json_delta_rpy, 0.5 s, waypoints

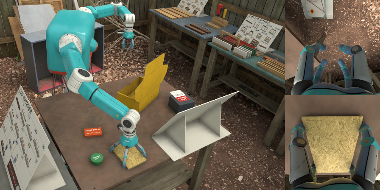R 365 -723 767, 1 0 -100, 97 -23 0, 126, tips 0 -81 118, 81 0 118, 0 83 116, -79 0 119. L 373 220 912, 0 -1 -100, -71 70 -1, 47, tips 0 30 124, 30 0 123, 0 -30 123, -31 0 123. Base. Camera 286 -1617 1706, 11 83 -55, 99 -7 9

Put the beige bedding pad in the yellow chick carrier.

{"right": {"position": {"x": -5.0, "y": 18.3, "z": 40.5}, "rotation": {"roll": 0.1, "pitch": 0.1, "yaw": -5.4}, "thumb": {"thumb_x": 0.0, "thumb_y": 10.5, "thumb_z": 4.4}, "index": {"index_x": -17.9, "index_y": 0.0, "index_z": 6.6}, "middle": {"middle_x": 0.0, "middle_y": -18.0, "middle_z": 8.0}, "ring": {"ring_x": 20.5, "ring_y": 0.0, "ring_z": 7.0}}, "left": {"position": {"x": 0.0, "y": -0.2, "z": 0.1}, "grip": 0.38, "index": {"index_x": 0.3, "index_y": 0.0, "index_z": 0.1}, "middle": {"middle_x": 0.0, "middle_y": -0.7, "middle_z": -0.1}, "ring": {"ring_x": 0.1, "ring_y": 0.0, "ring_z": 0.1}}}
